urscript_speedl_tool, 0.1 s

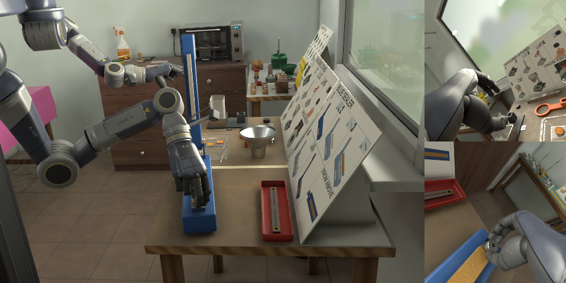R -66 471 816, 0 100 0, 36 0 -93, 19, tips 14 29 124, 24 62 125, 6 63 125, -10 42 57, -22 41 51. L -132 335 1381, 67 71 21, -68 70 -22, 47, tips 15 -16 124, 23 -77 126, 6 -78 126, -10 -40 66, -22 -39 59. Base. Camera 554, -3 37 93, 100 7 0

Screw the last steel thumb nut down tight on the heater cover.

speedl(in_tool([0.000, 0.000, 0.000, 0.00, -0.01, -2.02]), a=5) # right
rq_move(204) # right
set_thumb([-0.002, -0.033, 0.002]) # right
set_index([-0.001, 0.020, 0.000]) # right
set_middle([0.000, 0.017, 0.000]) # right
set_ring([0.000, 0.000, 0.000]) # right
set_little([0.000, 0.000, 0.000]) # right
speedl(in_tool([0.000, 0.000, 0.000, 0.00, 0.00, 0.00]), a=5) # left
rq_move(132) # left
set_thumb([0.000, 0.000, 0.000]) # left
set_index([0.000, 0.000, 0.000]) # left
set_middle([0.000, 0.000, 0.000]) # left
set_ring([0.000, 0.000, 0.000]) # left
set_little([0.000, 0.000, 0.000]) # left
set_base([0.000, 0.000, 0.00])
